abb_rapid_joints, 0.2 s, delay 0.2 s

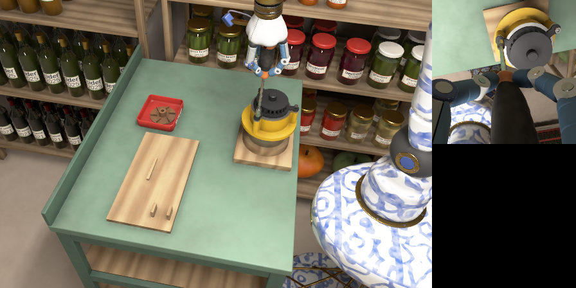R joints 37 6 12 102 -5 74 108, 396 -179 320, -6 -5 -100, -65 -75 7, 18, tips 0 -14 146, 17 9 145, -16 9 146. Torso joints 586. Base. Camera 386 595 879, 10 -67 -73, -98 -18 3
MoveAbsJ [36.5,6.0,12.0,102.5,-5.4,73.7,108.0], vmax, fine, tool0;
g_MoveTo 18.2;
Set_thumb [0.0,-14.0,145.5];
Set_index [16.6,8.8,145.2];
Set_middle [-16.3,8.8,145.5];
Set_torso [585.9];
Set_base [0.0,0.0,0.0];

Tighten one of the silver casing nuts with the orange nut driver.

MoveAbsJ [34.5,7.1,8.3,100.3,-2.9,76.1,142.7], vmax, fine, tool0;
g_MoveTo 3.5;
Set_thumb [0.0,-8.0,142.7];
Set_index [-10.3,3.6,130.3];
Set_middle [10.6,1.8,129.8];
Set_base [0.1,0.1,0.0];
